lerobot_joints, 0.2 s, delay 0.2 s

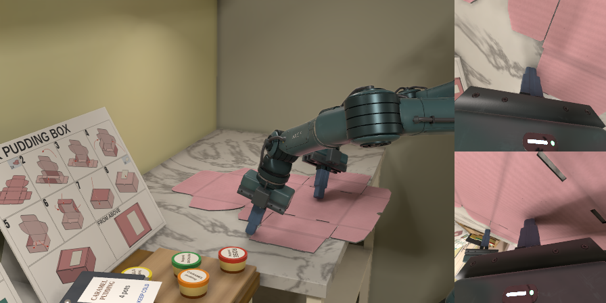R joints 60 35 -74 96 87 -61 96, 462 -32 19, 0 58 -82, -70 -58 -41, 0. L joints 95 41 -117 91 76 -54 -32, 557 226 14, 32 -1 -95, -95 -1 -32, 0. Torso joints 366. Base. Camera 189 1359 549, 34 -90 -29, -93 -36 1
{"right_j1.pos": 60.5, "right_j2.pos": 35.3, "right_j3.pos": -74.1, "right_j4.pos": 95.5, "right_j5.pos": 87.2, "right_j6.pos": -61.3, "right_j7.pos": 96.1, "right_grip.pos": 0, "left_j1.pos": 94.7, "left_j2.pos": 41.2, "left_j3.pos": -117.3, "left_j4.pos": 91.4, "left_j5.pos": 76.4, "left_j6.pos": -54.2, "left_j7.pos": -32.5, "left_grip.pos": 0, "t1.pos": 366.5, "forward.pos": 0.0, "left.pos": 0.0, "turn_left.pos": 0.0}

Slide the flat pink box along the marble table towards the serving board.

{"right_j1.pos": 59.8, "right_j2.pos": 34.3, "right_j3.pos": -74.7, "right_j4.pos": 94.4, "right_j5.pos": 86.2, "right_j6.pos": -60.3, "right_j7.pos": 96.0, "right_grip.pos": 0, "left_j1.pos": 95.4, "left_j2.pos": 42.6, "left_j3.pos": -118.8, "left_j4.pos": 93.3, "left_j5.pos": 76.2, "left_j6.pos": -54.1, "left_j7.pos": -31.8, "left_grip.pos": 0, "t1.pos": 367.4, "forward.pos": 0.0, "left.pos": -0.1, "turn_left.pos": 0.0}
